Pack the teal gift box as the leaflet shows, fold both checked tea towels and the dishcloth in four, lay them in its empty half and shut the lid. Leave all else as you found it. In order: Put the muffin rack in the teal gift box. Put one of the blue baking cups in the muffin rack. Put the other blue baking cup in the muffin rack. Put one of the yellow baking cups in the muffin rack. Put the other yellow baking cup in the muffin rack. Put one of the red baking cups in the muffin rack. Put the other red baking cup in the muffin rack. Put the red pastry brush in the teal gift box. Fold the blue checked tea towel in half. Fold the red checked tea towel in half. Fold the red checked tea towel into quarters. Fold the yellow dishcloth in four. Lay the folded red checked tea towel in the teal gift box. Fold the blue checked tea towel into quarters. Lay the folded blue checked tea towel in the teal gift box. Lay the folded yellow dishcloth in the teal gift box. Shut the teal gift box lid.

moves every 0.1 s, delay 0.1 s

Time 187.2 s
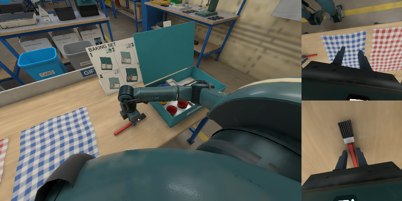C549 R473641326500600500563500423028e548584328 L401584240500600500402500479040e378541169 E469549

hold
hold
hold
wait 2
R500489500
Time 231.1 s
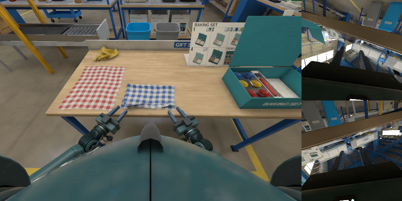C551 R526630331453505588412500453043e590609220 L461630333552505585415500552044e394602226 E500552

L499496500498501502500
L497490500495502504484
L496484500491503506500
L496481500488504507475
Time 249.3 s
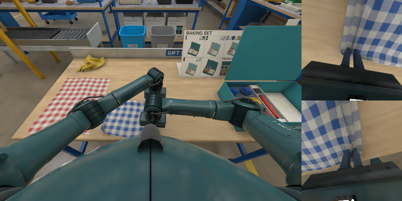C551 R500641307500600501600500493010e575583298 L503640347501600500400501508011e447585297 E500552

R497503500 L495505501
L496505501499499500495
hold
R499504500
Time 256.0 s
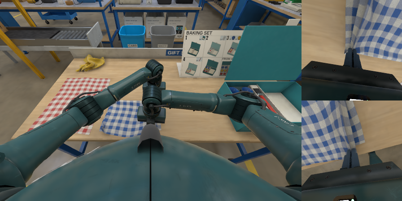C551 R499630307500600500600500493002e574579300 L502630347500600500400500507002e445583299 E500552

R500500500
hold
R500501500
R500505500 L500503500
R500509500 L500505500
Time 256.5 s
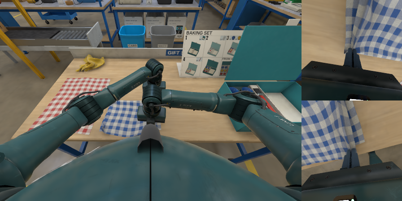C551 R499630307500600500600500493002e574579301 L502630347500600500400501507002e444582299 E500552

R500513500 L500506500
R500516500 L500506500
R500516500 L500507500
R500514500500500500510 L500507500
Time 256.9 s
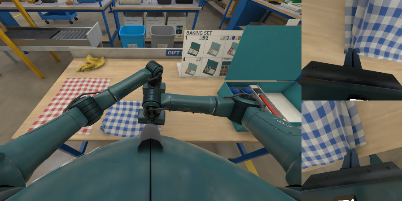C551 R499636307500600500600500493002e574580299 L502633347500600500400500507002e445583298 E500552

R500509500500500501504 L500506500
R500505500500500501505 L500506500
R501502500500500500500 L500506500
R502501500500500500518 L500505500500500501500
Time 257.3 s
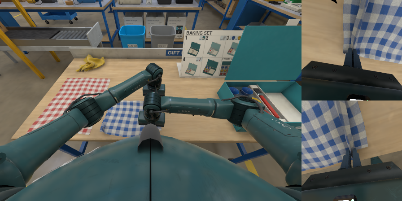C551 R499639307500600500600500493014e574582298 L502636347500600500400500507002e445584298 E500552

R503500500 L500504500
R504500500500500500515 L500503500
R505500499 L500504500
R507500499500500500515 L500503500
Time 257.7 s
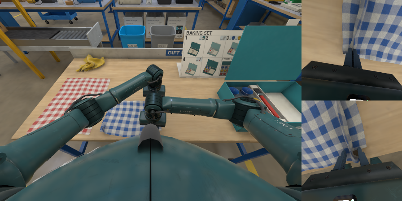C551 R501639307500600500600500493038e576582298 L502637347500600500400500507002e446584297 E500552

R508500499 L500502500
R508500500500500500514 L500502500
R508500500
R509500499500500500508 L500501500
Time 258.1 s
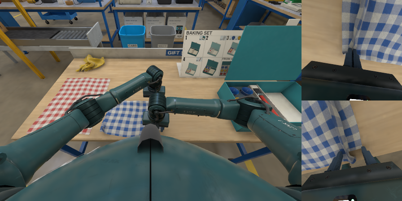C551 R504639307500600500600500493060e578581297 L502638347500600500400500507002e446584297 E500552

R507500499
R505501500
R503500500
hold
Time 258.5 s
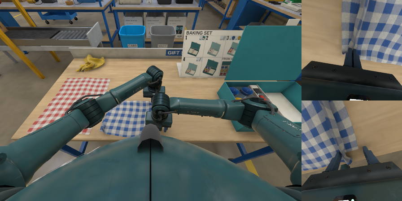C551 R507640307499600500600501493066e582581296 L502638347500600500400500507002e446584297 E500552

R500500500
hold
hold
hold
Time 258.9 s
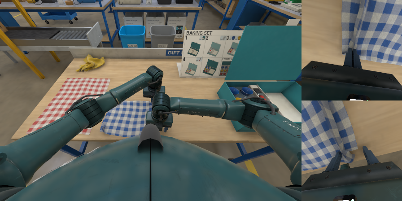C551 R507640307499600500600501493066e582581296 L502638347500600500400500507002e446584297 E500552

hold
R499500499
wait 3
R500489500e500499501
R500481500e500496503
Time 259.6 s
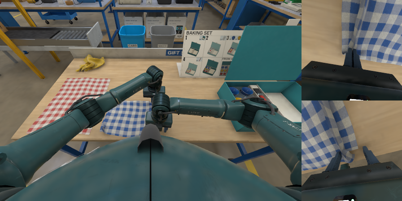C551 R507639306499600500600501493066e581581297 L502638347500600500400500507002e446584297 E500552

R500486500e500496503
R501495500
hold
hold
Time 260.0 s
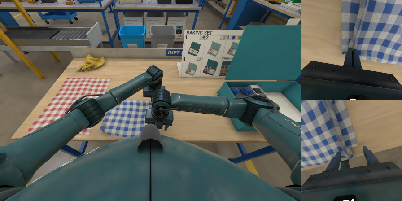C551 R507634306499600500600501493066e582579297 L502638347500600500400500507002e446584297 E500552

R497500503500500500497
R495501506500500500493
R494501508500500501500
R494502508500500501497
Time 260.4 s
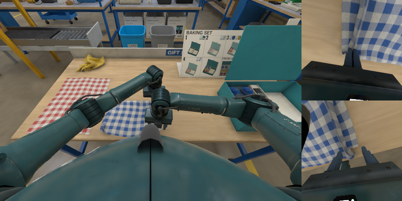C551 R505634308499600500600501493059e580579298 L502638347500600500400500507002e446584297 E500552

R495503506500500501500
R497505503
R499507501
R500509500
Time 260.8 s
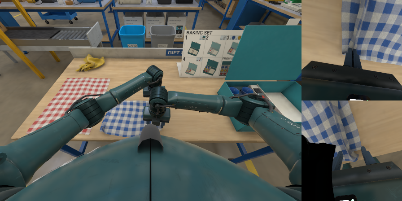C551 R504636310498600500600502493056e579580298 L502638347500600500400500507002e446584297 E500552

R500509500
R500507500
hold
hold
